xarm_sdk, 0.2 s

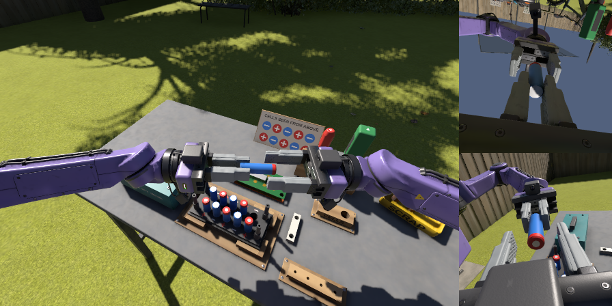R 393 -68 260, 0 100 0, 100 0 1, 56. L 394 -11 260, 0 -100 0, 100 0 0, 20. Base. Head 3 45. Camera 131 4 569, 70 3 -71, 5 -100 0
right.set_servo_cartesian([393.1, -67.6, 260.4, 115.6, -89.7, 154.2])
right.set_gripper_position(502)
left.set_servo_cartesian([393.8, -11.4, 259.7, -82.0, 89.8, -172.2])
left.set_gripper_position(178)
base.move(0.0, 0.0, 0.0)
head.move(2.7, 45.5)

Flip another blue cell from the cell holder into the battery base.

right.set_servo_cartesian([393.2, -67.6, 260.3, 107.3, -89.7, 162.6])
right.set_gripper_position(846)
left.set_servo_cartesian([393.6, -11.2, 260.0, -69.7, 89.8, -159.9])
left.set_gripper_position(105)
